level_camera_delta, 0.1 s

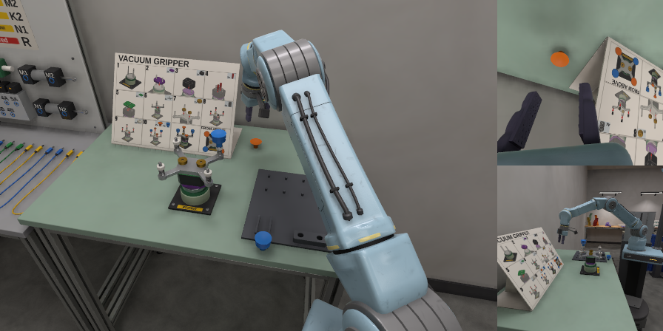R 12 497 859, -9 98 15, -86 1 -51, 49. Base. Camera 651, 1 62 78, 100 -2 0

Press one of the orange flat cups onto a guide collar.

R509545527502497502500
